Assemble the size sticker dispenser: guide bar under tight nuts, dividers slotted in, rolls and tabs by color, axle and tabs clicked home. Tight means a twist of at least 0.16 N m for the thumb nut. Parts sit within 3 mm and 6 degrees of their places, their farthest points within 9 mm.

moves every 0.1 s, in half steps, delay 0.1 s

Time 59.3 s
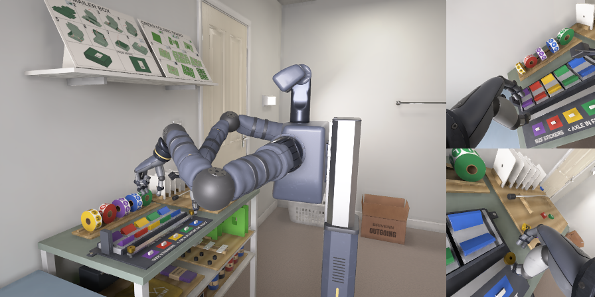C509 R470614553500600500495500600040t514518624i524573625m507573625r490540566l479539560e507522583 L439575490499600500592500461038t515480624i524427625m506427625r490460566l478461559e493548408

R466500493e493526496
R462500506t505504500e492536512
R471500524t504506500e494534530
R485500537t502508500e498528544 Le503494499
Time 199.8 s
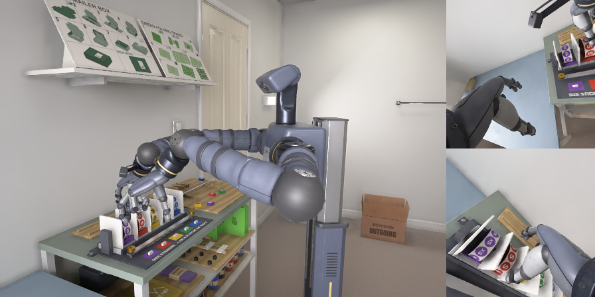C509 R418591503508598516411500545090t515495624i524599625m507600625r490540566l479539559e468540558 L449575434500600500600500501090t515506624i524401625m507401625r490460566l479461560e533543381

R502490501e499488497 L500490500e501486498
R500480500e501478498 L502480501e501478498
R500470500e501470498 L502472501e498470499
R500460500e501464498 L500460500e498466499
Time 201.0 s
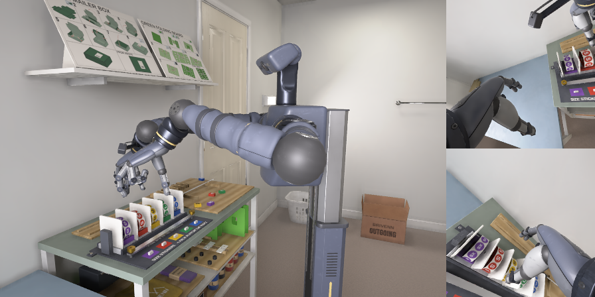C509 R418572503508598516411500545090t515495624i524599625m507600625r490540566l479539559e469522558 L449556434500600500600500501090t515506624i524401625m507401625r490460566l479461560e532526381

R500468500e501470498 L500468500e501470498
R500472500e500472500 L500472500e500472500
R499470502e499470502 L500470500e501470498
R501466503e499464502 L500466500e501464498
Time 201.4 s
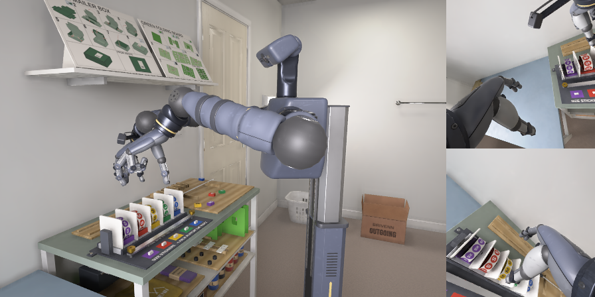C509 R418565503508598516411500545090t515495624i524599625m507600625r490540566l479539559e469516558 L449549434500600500600500501090t515506624i524401625m507401625r490460566l479461560e532519381

R502460501e500460500 L502460501e500460500
R502460501e501462498 L502460501e501460498
R500466500e501466498 L502466501e498464499
R500468500e500466500 L500468500e498468499
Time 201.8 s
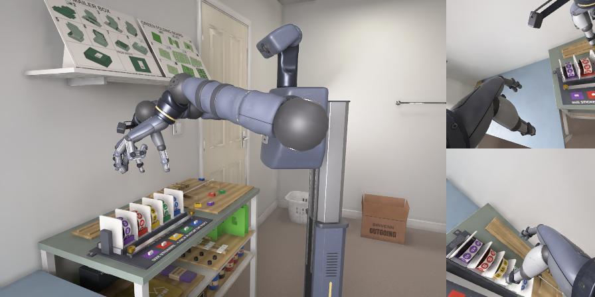C509 R418556503508598516411500545090t515495624i524599625m507600625r490540566l479539559e469508558 L449541434500600500600500501090t515506624i524401625m507401625r490460566l479461560e532511381

R500464500e500464500 L500464500e498464499
R500460500e500460500 L500460500e500460500
R499460502e501460498 L500460500e498458499
R501462503e499462497 L501462503e498462499
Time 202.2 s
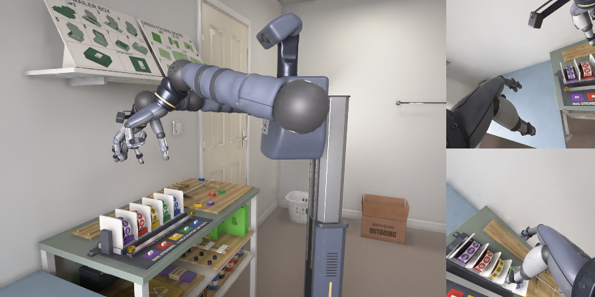C509 R418549503508598516411500545090t515495624i524599625m507600625r490540566l479539559e469500558 L449533433500600500600500501090t515506624i524401625m507401625r490460566l479461560e532503381

R500462500e500464500 L499462502e500464500
R500462500e500462500 L500462500e498462499
R500462500e501462498 L500462500e501460498
R500464500e501464498 L502464501e501464498
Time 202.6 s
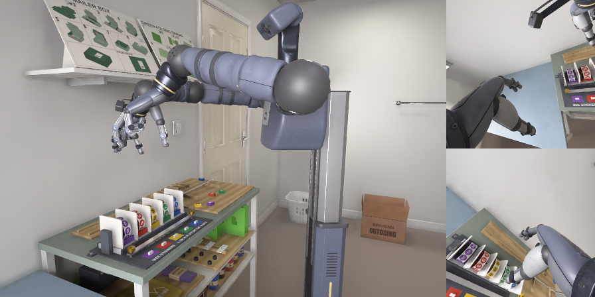C509 R418540503508598516411500545090t515495624i524599625m507600625r490540566l479539559e469491558 L449524434500600500600500501090t515506624i524401625m507401625r490460566l479461560e532495381

R502470501e499470497 L502470501e501470498
R502480501e500474500 L500480500e503472499
Re500486500 Le501480498
hold
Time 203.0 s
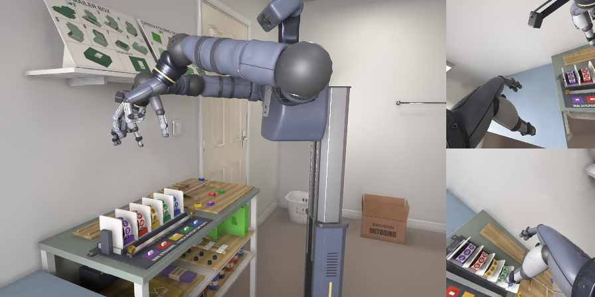C509 R418535503508598516411500545090t515495624i524599625m507600625r490540566l479539559e469485558 L449519434500600500600500501090t515506624i524401625m507401625r490460566l479461560e533487381

hold
L500498500
hold
hold
B500500504
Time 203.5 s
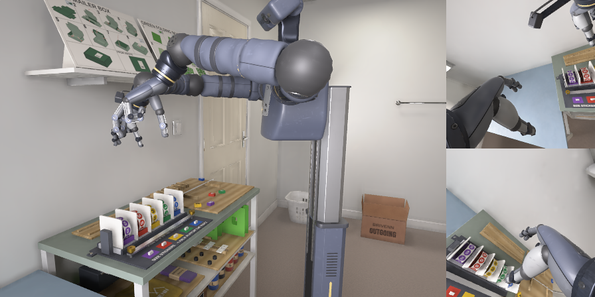C509 R418535503508598516411500545090t515495624i524599625m507600625r490540566l479539559e469484558 L449519434500600500600500501090t515506624i524401625m507401625r490460566l479461560e533487380

B500500512
B500500522
B500500532
R501498496 L503500497 B500500541
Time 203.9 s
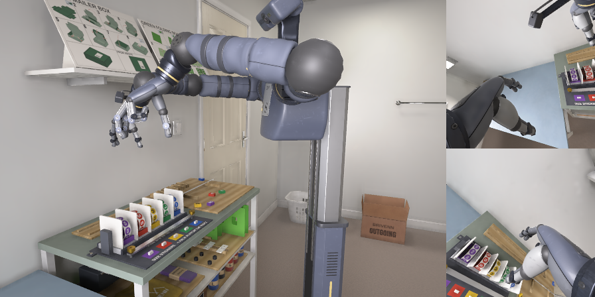C509 R418535497508598516409500541090t515495624i524599625m507600625r490540566l479539559e467484555 L453519429500600500600500505090t515506624i524401625m507401625r490460566l479461560e537487379

R501498496 B500500549
R503498497 L503498497 B500500555
B500500562
B500500568
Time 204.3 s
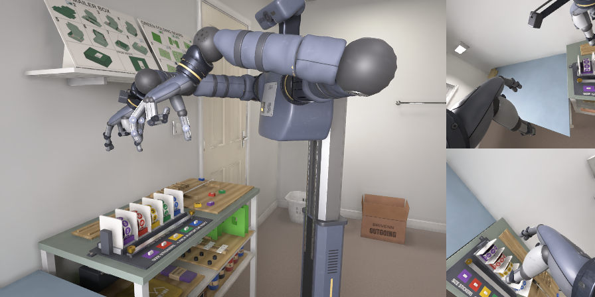C509 R424535474505598517404500527090t515495624i524599625m507600625r490540566l479539559e463484541 L468519412500600500598500520090t515506624i524401625m507401625r490460566l479461560e557487376

R501500498 L502500501 B500500573
L503500499500498500500 B500500577
B500500580
R502498501 B500500582
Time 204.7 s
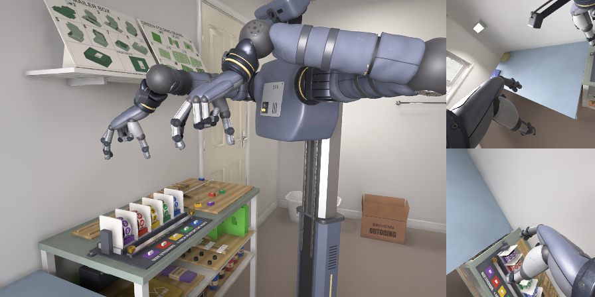C509 R437535442501598518400500505090t515495624i524599625m507600625r490540566l479539559e461484517 L494519392500600500591500542090t515506624i524401625m507401625r490460566l479461560e588487377

B500500582
B500500582
B500500580
B500500578
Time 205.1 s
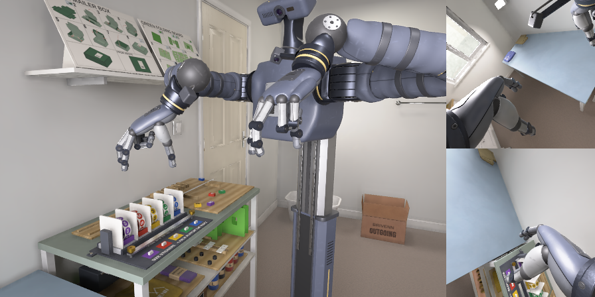C509 R459535413497598518402500480090t515495624i524599625m507600625r490540566l479539559e464484491 L527519378500600500578500563090t515506624i524401625m507401625r490460566l479461560e621487386

B500500574
B500500569
B500500563
B500500557
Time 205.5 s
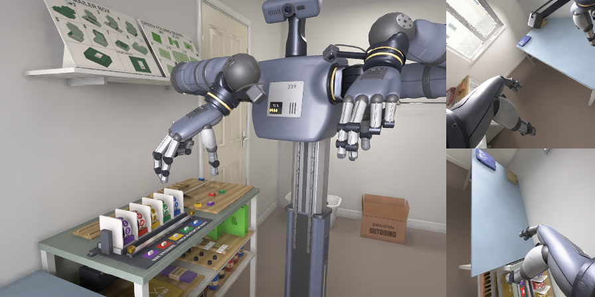C509 R485535392493598517409500460090t515495624i524599625m507600625r490540566l479539559e473484469 L558519372500600500562500578090t515506624i524401625m507401625r490460566l479461560e649487401

R497500503 B500500550
B500500542
L497500501 B500500533
L496500501 B500500523
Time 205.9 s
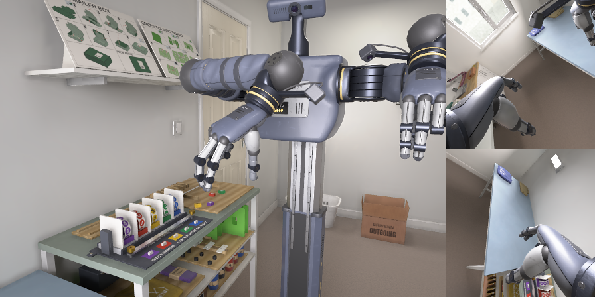C509 R503535381491598515415500447090t515495624i524599625m507600625r490540566l479539559e481484455 L579519372500600500550500586090t515506624i524401625m507401625r490460566l479461560e666487415

R496500501 B500500514
R493500502 L494498500 B498500506
L496498501498502499500 B490500501
B475500499
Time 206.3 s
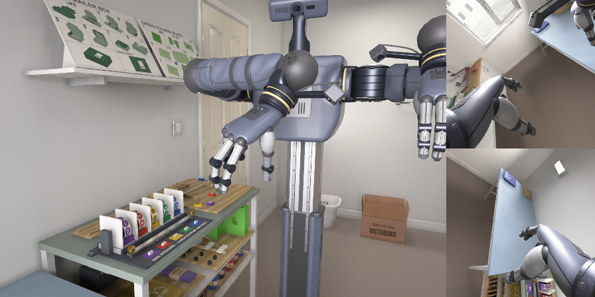C509 R508535379490598515417500444090t515495624i524599625m507600625r490540566l479539559e484484451 L584519373500600500547500588090t515506624i524401625m507401625r490460566l479461560e671487420

L503496509500500500500 B460500500
B450500500
B446500501
B449500501
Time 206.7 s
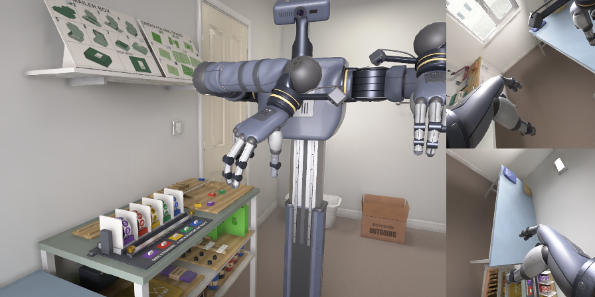C509 R516536394490598515417501444090t515495624i524599625m507600625r490540566l479539559e491484464 L591520387500600501548499588090t515506624i524401625m507401625r490460566l479461560e678487434

B458500501
B473500500
B489500499
L490510480 B499500493
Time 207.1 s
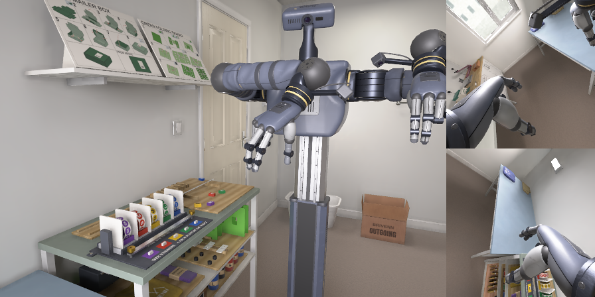C509 R525534411490598514417499444090t515495624i524599625m507600625r490540566l479539559e500484480 L601518405500600499547501588090t515506624i524401625m507401625r490460566l479461560e687487450

B502500483
B501500470
R501494511 L499494510 B500500459
B499500449
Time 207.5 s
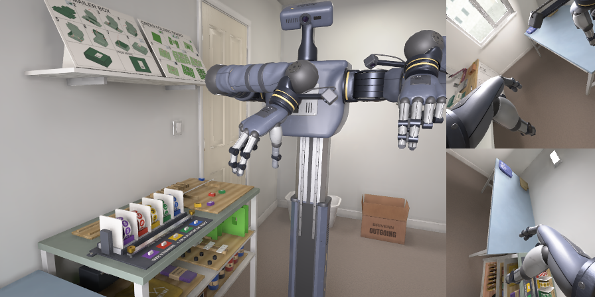C509 R516535412491598516414500449090t515495624i524599625m507600625r490540566l479539559e497484484 L591520401500600501553500585090t515506624i524401625m507401625r490460566l479461560e682487445

R494498504500502500500 B500500441
L494502498 B500500433
L495502496 B500500428
B500500424
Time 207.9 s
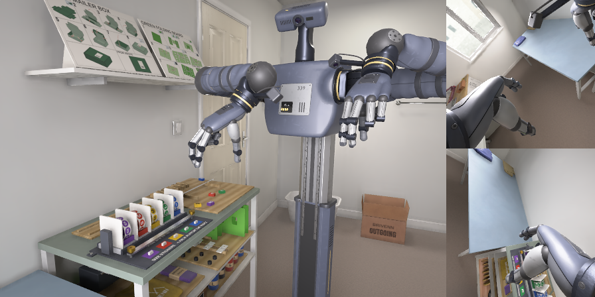C509 R492535428494598517406500466090t515495624i524599625m507600625r490540566l479539559e487484500 L563519403500600500568500574090t515506624i524401625m507401625r490460566l479461560e663487430

R500498506 B500500422
B500500420
B500500422
B500500425
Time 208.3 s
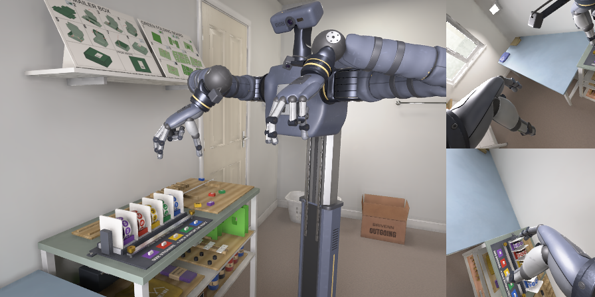C509 R466535453498598518401500489090t515495624i524599625m507600625r490540566l479539559e479484524 L530519412500600500583500556090t515506624i524401625m507401625r490460566l479461560e633487414

B500500430
B500500436
R503498499 B500500444
B500500454
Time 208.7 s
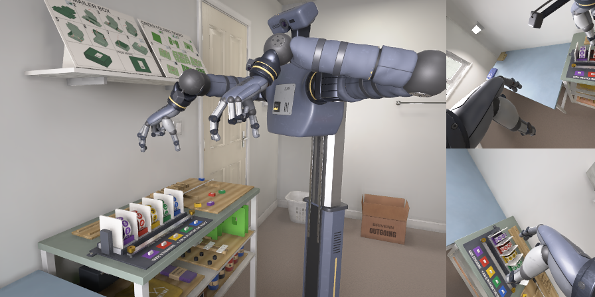C509 R449535479502598518400500510090t515495624i524599625m507600625r490540566l479539559e476484546 L504519425500600500593500538090t515506624i524401625m507401625r490460566l479461560e604487407

B500500464
L503500497 B500500475
R503500497 B500500487
R504500495 L506500496
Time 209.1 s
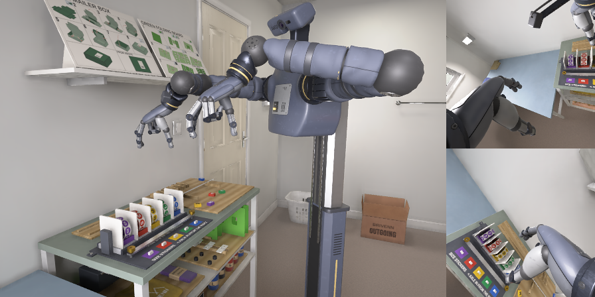C509 R443535492504598518402500519090t515495624i524599625m507600625r490540566l479539559e477484559 L492519434500600500596500529090t515506624i524401625m507401625r490460566l479461560e588487406

L505500497
hold
L499500502
hold
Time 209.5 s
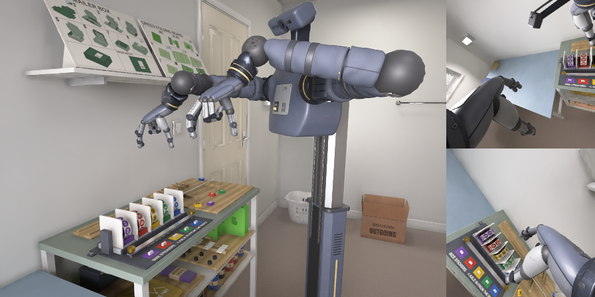C509 R444535492504598518402500519090t515495624i524599625m507600625r490540566l479539559e477484559 L493519433500600500596500529090t515506624i524401625m507401625r490460566l479461560e588487406

hold
hold
hold
hold
